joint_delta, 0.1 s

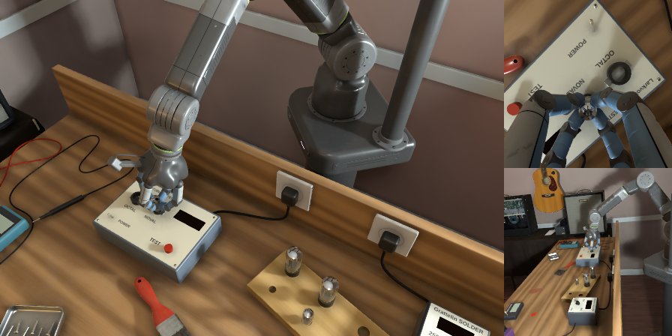R joints 0 34 37 99 -40 45 -171, 530 244 94, 29 1 -96, -65 -74 -20, 14, tips 0 -16 146, 16 -1 146, 1 14 145, -14 -1 144. Camera 438 827 794, -14 -66 -74, -98 22 -1

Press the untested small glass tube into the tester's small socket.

R502503503496504506494486t500524485i465500475m498467476r532501477
